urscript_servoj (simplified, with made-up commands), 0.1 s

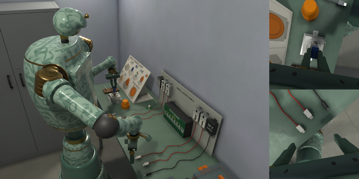R joints 75 31 -117 97 -131 68 -122, 381 -153 897, 0 0 -100, 0 -100 0, 110. L joints -18 17 56 102 94 -137 -53, 158 530 923, 12 -23 -97, -88 -47 0, 18. Torso joints 482. Base. Camera 450 -973 1780, -7 86 -50, 100 9 1
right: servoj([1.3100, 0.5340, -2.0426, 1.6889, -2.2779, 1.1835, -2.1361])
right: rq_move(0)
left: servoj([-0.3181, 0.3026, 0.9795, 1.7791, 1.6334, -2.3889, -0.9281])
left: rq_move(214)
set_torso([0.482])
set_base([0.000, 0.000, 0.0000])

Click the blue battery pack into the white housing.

left: servoj([-0.2828, 0.2613, 0.9899, 1.7436, 1.5277, -2.3228, -1.0373])
left: rq_move(254)
set_base([0.000, 0.000, -0.0001])
